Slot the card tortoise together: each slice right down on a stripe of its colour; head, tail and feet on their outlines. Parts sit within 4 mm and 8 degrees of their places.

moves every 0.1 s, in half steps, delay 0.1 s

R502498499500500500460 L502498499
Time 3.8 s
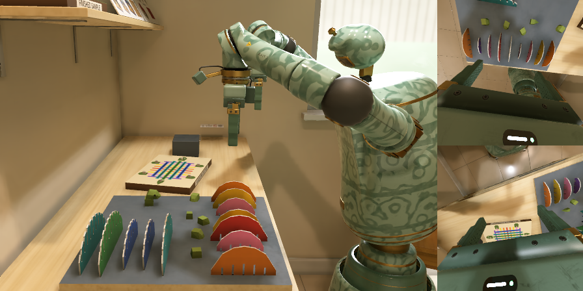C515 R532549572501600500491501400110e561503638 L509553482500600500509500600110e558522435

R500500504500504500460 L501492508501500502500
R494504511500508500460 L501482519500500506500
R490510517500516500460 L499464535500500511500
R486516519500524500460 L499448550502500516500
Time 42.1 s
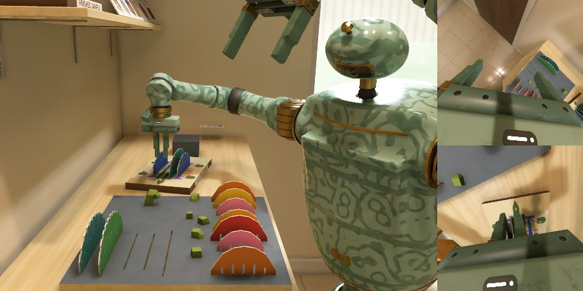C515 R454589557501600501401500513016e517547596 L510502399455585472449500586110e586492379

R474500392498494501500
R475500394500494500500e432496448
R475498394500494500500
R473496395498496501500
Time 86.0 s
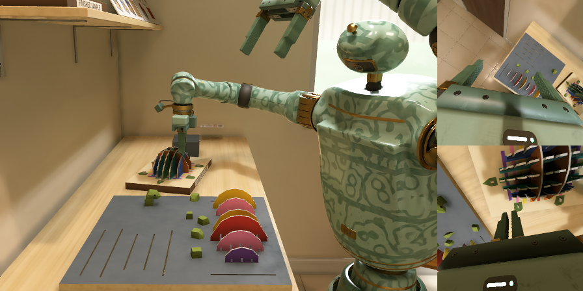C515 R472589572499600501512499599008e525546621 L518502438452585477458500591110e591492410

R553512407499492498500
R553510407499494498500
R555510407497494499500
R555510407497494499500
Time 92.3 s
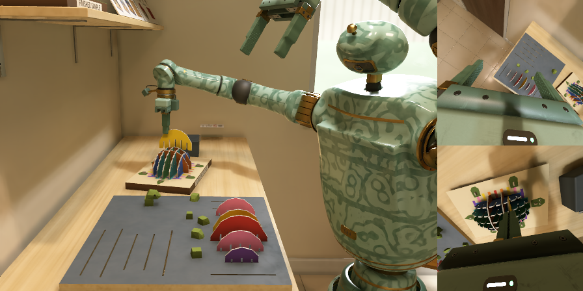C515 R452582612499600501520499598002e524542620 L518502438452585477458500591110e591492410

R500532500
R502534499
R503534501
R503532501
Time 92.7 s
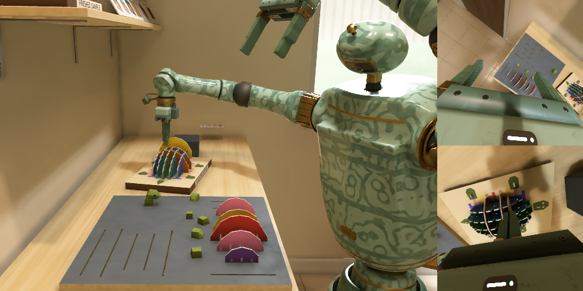C515 R452590612499600501519499598002e525545621 L518502438452585478458500591110e591492410

R502530499
R500526500
R500518500
hold
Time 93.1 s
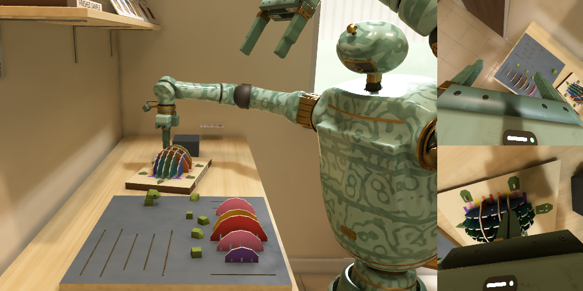C515 R452596612499600501520500598002e525547621 L518502438452585477458500591110e591492410

hold
hold
R501498502500500500510
R501500502500500500507
hold
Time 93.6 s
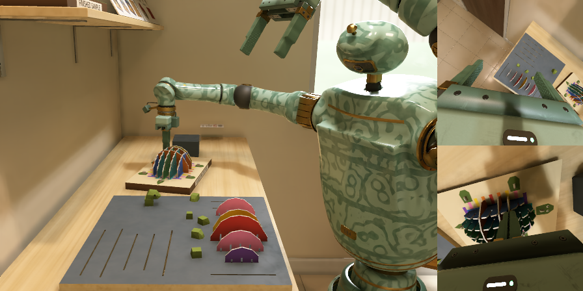C515 R452597612499600501520500598003e526547621 L518502438452585477458500591110e591492410

R502498499
R502488499
R502472499
R509460486
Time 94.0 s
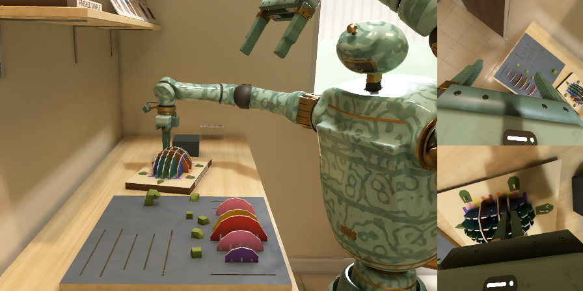C515 R453596612499600501520500598008e526547621 L518502438452585477458500591110e591492410

R526454462500498500500
R541464441500496500500
R553484423500496500500
R558502414499496498500
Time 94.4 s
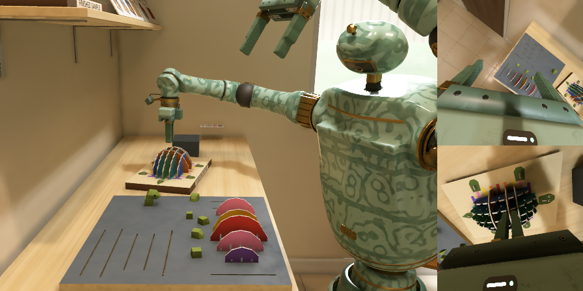C515 R457588605498600501518500598008e528546623 L518502438452585477458500591110e591492410

R559508412499494498500
R559510410499494498500
R560510409499496498500
R560510409499496498500
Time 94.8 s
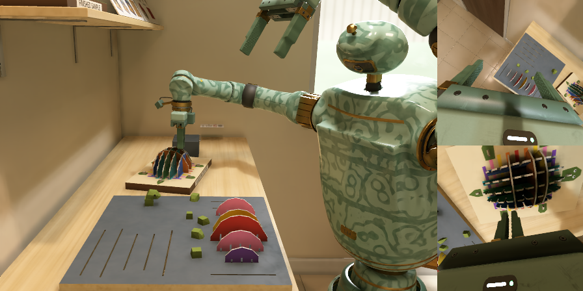C515 R470589586498600501514499599008e531547625 L518502438452585477458500591110e591492410

R561510411499494498500
R559510412497494499500
R559510410497494497500e473492481
R560512409499494496500e465490471
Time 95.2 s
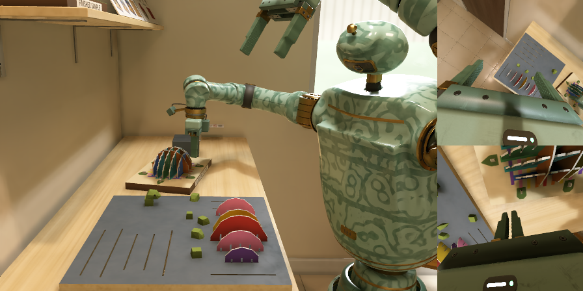C515 R483591566498600501510499599008e528547623 L518502438452585477458500591110e591492410

R560510409499494498500e460492464
R559510410
R560510409497496499500
R560510409497494499500
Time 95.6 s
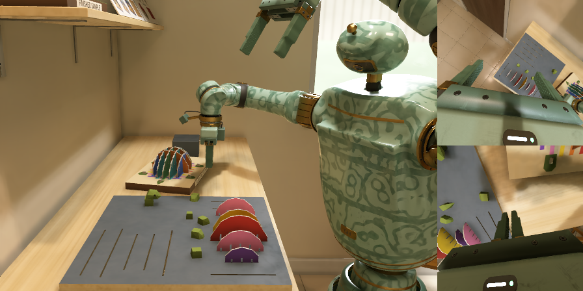C515 R495593547499600501507499600008e519545616 L518501438452585477458500591110e591492410

R559510410499494498500
R559510410499494498500
R560510409497494499500e449500411
R559510412497494499500
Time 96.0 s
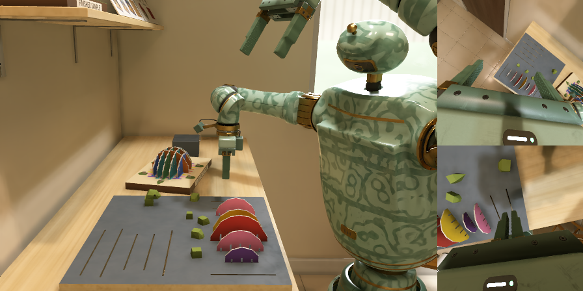C515 R508595528499600501502499600008e507545600 L518502438452585477458500591110e591492410

R555510418499496498500
R545510430499496498500
R534512450
R522510470
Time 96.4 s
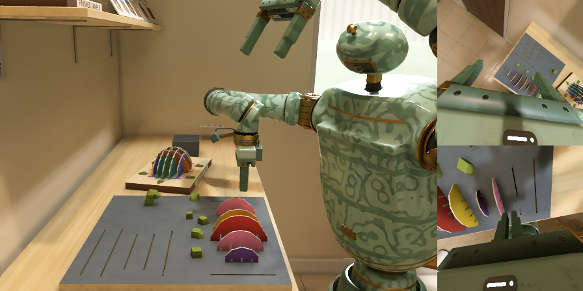C515 R519597511500600501498499600008e499546580 L518502437452585477458500591110e591492410

R510504487
hold
hold
R500512500497500499508
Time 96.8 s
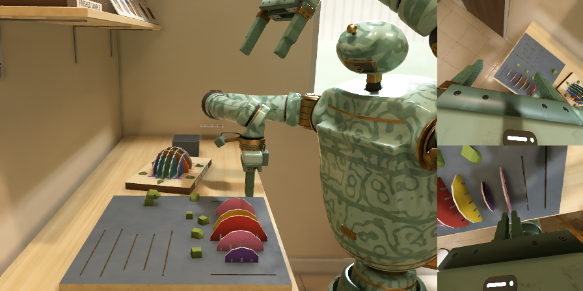C515 R522599507500600500498500600008e498547575 L518502438452585477458500591110e591492410

R500526500
R501532502500500500500
R503528501
R502516499
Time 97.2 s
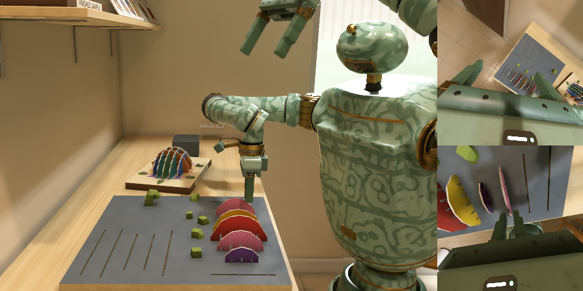C515 R522604507501600500498500600016e498550576 L518502438452585477458500591110e591492410

hold
hold
hold
R503498501500500500485
hold
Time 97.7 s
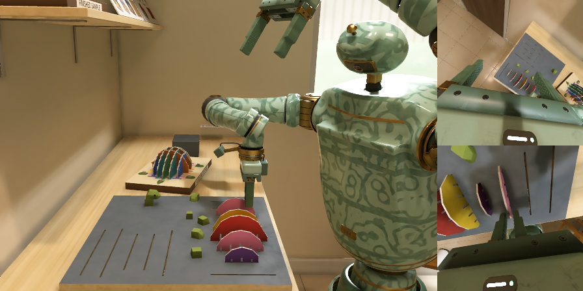C515 R522606506500600500498500600016e498551576 L518502438452585477458500591110e591492410

R500500500
R500500500
R500490500
R501474502
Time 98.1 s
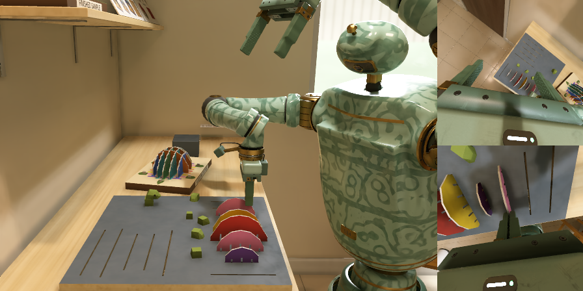C515 R522606506500600500498500600002e498551576 L518502438452585477458500591110e591492410

R495460515
R483452539500502500500
R470456566500504500500
R463466584500504500500
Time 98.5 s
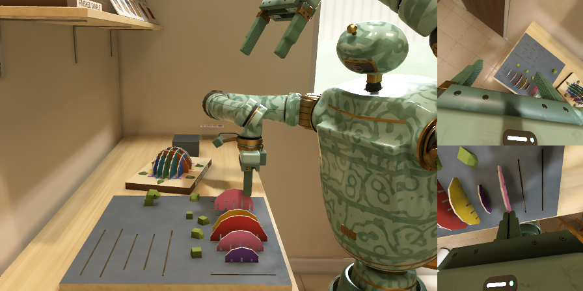C515 R520598510500600499499501600002e499547581 L518502437452585478458500591110e591492410

R459474592502504499500
R458476594502506499500
R458476594502506499500
R458476594501506502500
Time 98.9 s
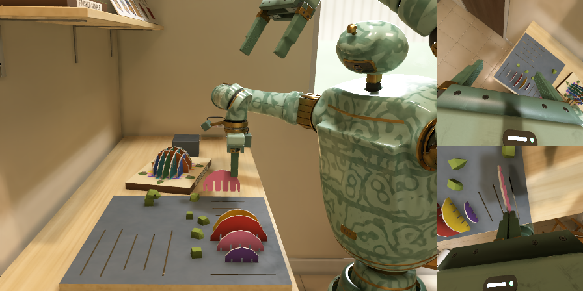C515 R511592529501600499502501600002e509544603 L518502438452585478458500591110e591492410

R457478593503506501500
R457478593503506501500
R456476593502506499500
R456476595502506499500
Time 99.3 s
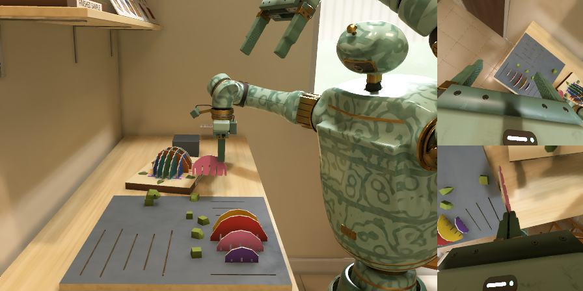C515 R502587549501600499507501600002e523544619 L518502438452585478458500591110e591492410

R456476595503506501500
R456476595501506502500
R456476593501506502500
R456476593503506501500
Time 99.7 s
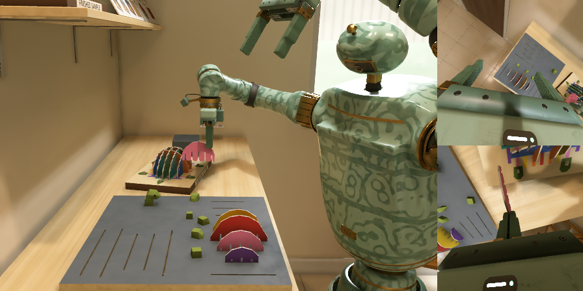C515 R492581570501600499511501599002e534546627 L518502438452585478458500591110e591492410

R454476596
R454476596502504499500
R456478595502506499500
R456482593503506501500
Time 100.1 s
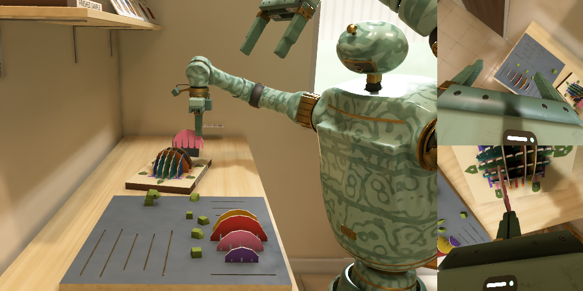C515 R482576590501600499514501599002e538547630 L518502438452585478458500591110e591492410

R457496591503506501500
R460516583503506501500
R471530561
R483536533
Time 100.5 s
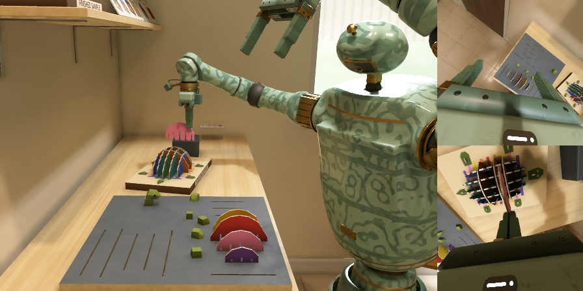C515 R473576609501600499519501598002e538547630 L518502438452585478458500591110e591492410

R493528514
R499514503
hold
hold
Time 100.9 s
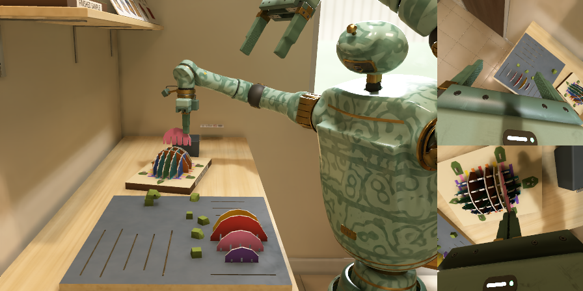C515 R471582614501600500519500598002e539547630 L518502438452585477458500591110e591492410

hold
R501510502
R501522502
R503530501502500499500
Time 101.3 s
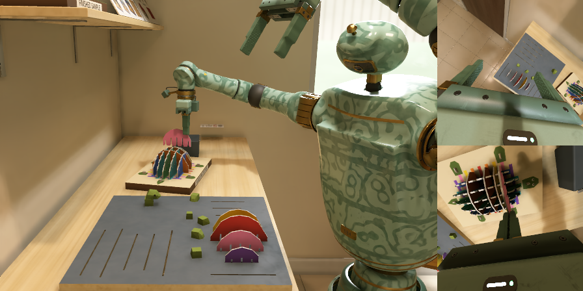C515 R471583614501600500519500598002e539547630 L518502438452585477458500591110e591492410

R503532501
R500534500
R500534500
R503534501
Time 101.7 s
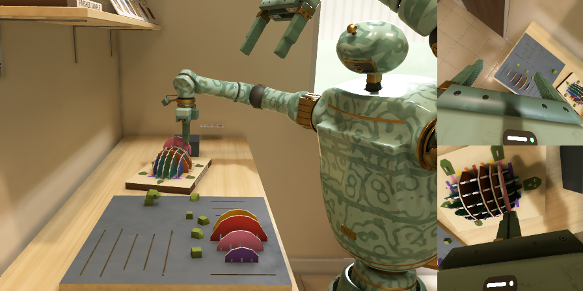C515 R471591614501600501519499598002e540548631 L518502438452585477458500591110e591492410

R503534501
R502530499
R502524499
R501512502
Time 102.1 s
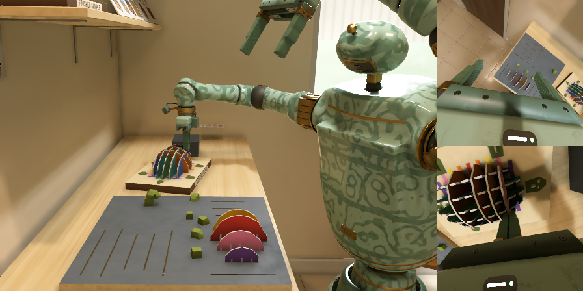C515 R471598614501600501519499598002e541549631 L518502438452585477458500591110e591492410

R500504500
hold
hold
R503498501500500500510
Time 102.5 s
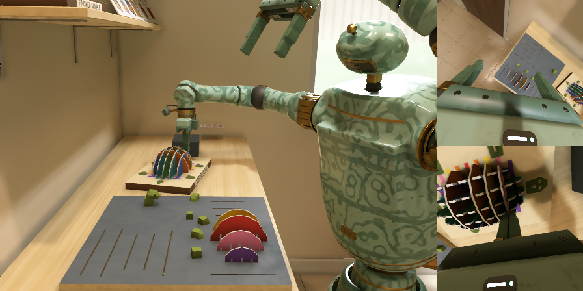C515 R471599614501600501519499598002e542549631 L518502438452585477458500591110e591492410

R503498501500500500507
hold
hold
R500496500
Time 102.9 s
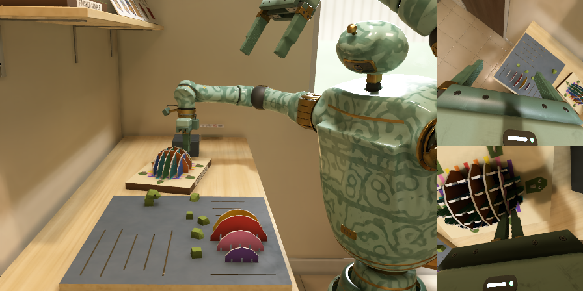C515 R471599614501600501519499598008e542549632 L518502438452585477458500591110e591492410

R500482500
R503466492
R516468464
R530478434500498500500
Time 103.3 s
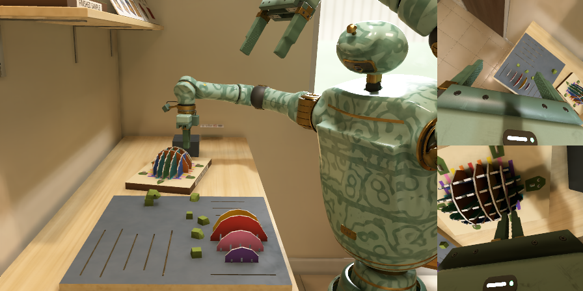C515 R472595613501600501519499598008e541549631 L518502438452585477458500591110e591492410

R539492413500496500500
R541502404500494500500
R542506401498494501500
R544508400497494499500
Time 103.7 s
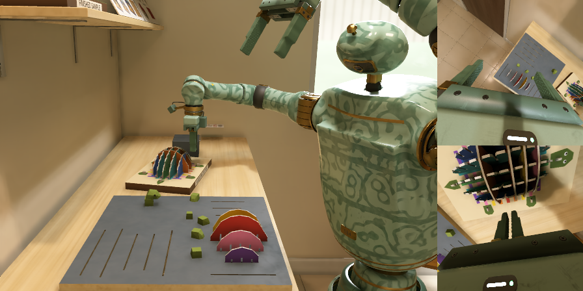C515 R480594594500600501516499599008e542548632 L518502438452585477458500591110e591492410

R544508400499494498500
R543508399
R543508399497496499500
R544506400497494499500
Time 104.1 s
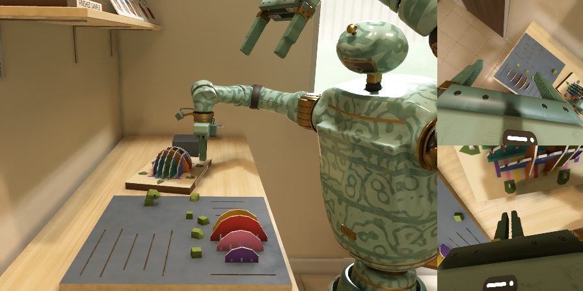C515 R489595572501600501513499599008e536548629 L518502438452585477458500591110e591492410

R542506401498494501500e447496465
R542508399498494501500e441490455
R543508399499494498500
R544508400499494498500
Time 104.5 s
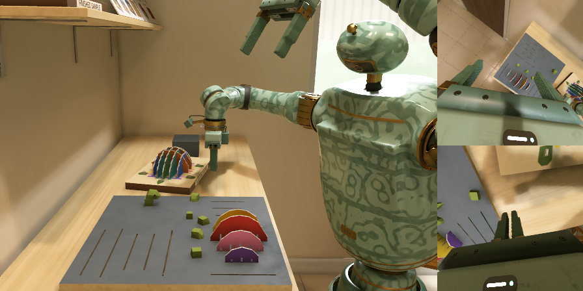C515 R498597551500600501508499600008e525547621 L518502438452585477458500591110e591492410

R544506400
R542506401498496501500
R542508399498494501500
R542508399497494499500
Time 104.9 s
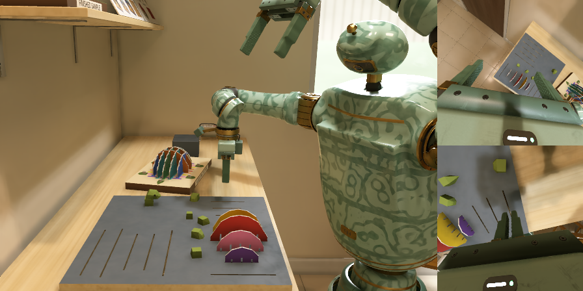C515 R508599529500600501504499600008e510547604 L518502438452585477458500591110e591492410

R543508399497494499500
R542506401500494500500
R542506406500496500500
R539508413497496499500
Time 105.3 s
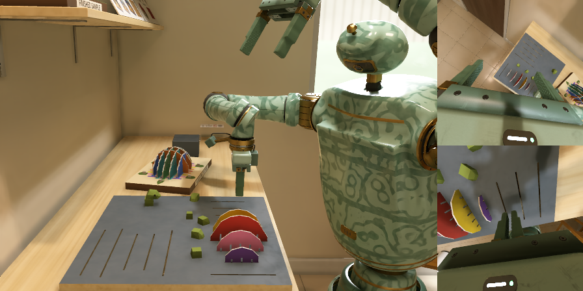C515 R517600508500600501500499600008e499549581 L518502438452585477458500591110e591492410

R527510433
R518510454498498501500
R510506477
hold
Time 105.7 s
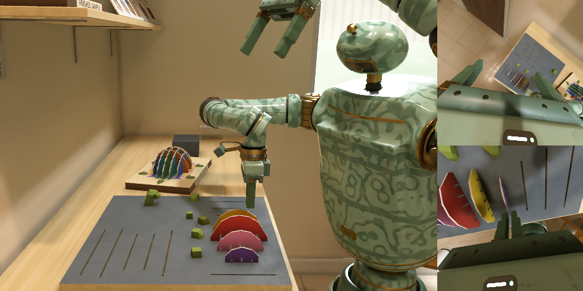C515 R523602495500600501498499600008e497551564 L518502437452585477458500591110e591492410

hold
hold
hold
R500508500500500500508
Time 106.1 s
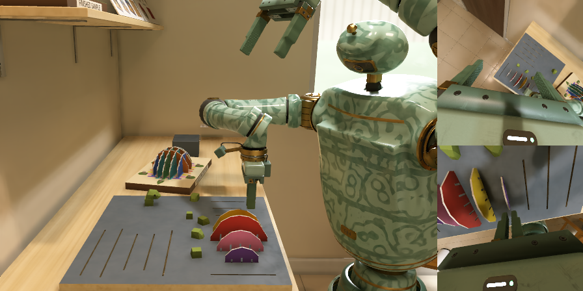C515 R523603495500600500498500600008e497551563 L518502438452585477458500591110e591492410

R500516500
R500524500
R502528499
R502524499
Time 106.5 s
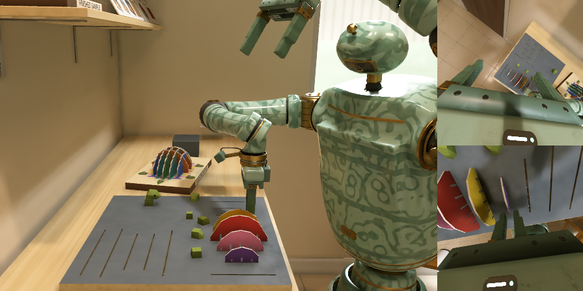C515 R522607495500600500498500600016e497553563 L518502437452585478458500591110e591492410

R500518500
R500510500
hold
hold
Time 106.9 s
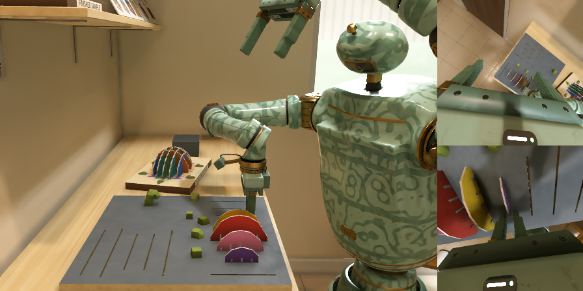C515 R522610494500600500498500600016e497556563 L518502437452585477458500591110e591492410

hold
R501498502500500500485
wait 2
R502500499
R502490499
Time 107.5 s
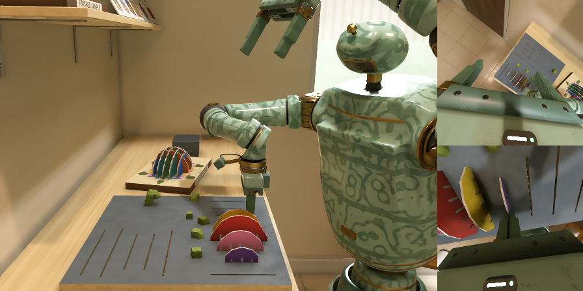C515 R522610495500600500498500600002e497556563 L518502437452585477458500591110e591492410

R500472500
R496454512
R489440537
R478444563500502500500
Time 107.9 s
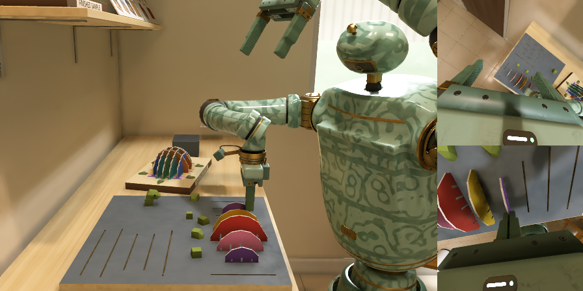C515 R522603496500600500498500600002e497553564 L518502437452585478458500591110e591492410

R469460584500504500500
R463474597502506499500
R461480602502506499500
R463484601502504499500
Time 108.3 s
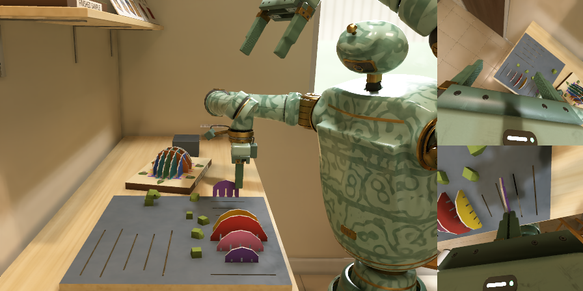C515 R514595515500600500502500600002e500547584 L518502438452585478458500591110e591492410

R463484601502504499500
R461484602502506499500
R461484602
R460484600501506502500
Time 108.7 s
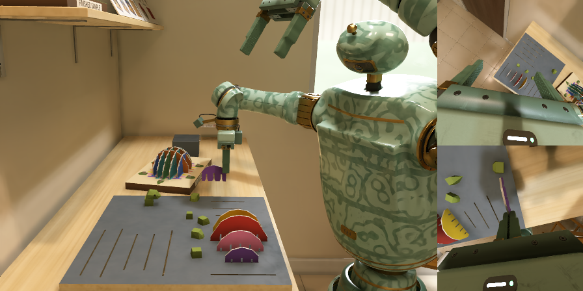C515 R505591537501600500505500600002e512545606 L518502438452585478458500591110e591492410

R460484600501506502500
R461482602503506501500
R461484602502504499500
R458484601502504499500
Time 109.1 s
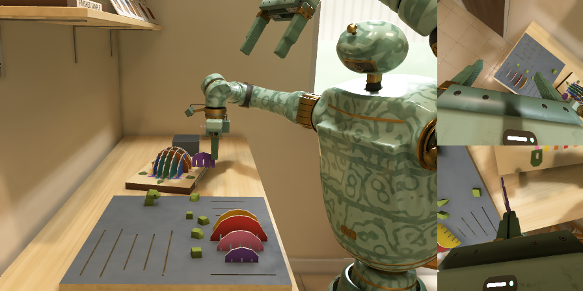C515 R497588558500600500509500600002e526546622 L518502438452585478458500591110e591492410

R459484603503506501500
R461484602503506501500
R461484602503506501500
R459484603
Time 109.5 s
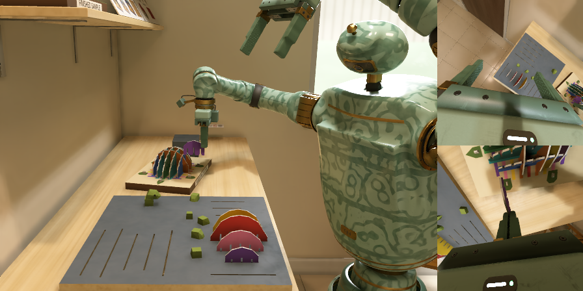C515 R488584580501600500513500599002e537547629 L518502438452585478458500591110e591492410

R459484603502504499500
R459486603502506499500e509504507
R459488603503506501500e503504503
R461502597503504501500e501502502
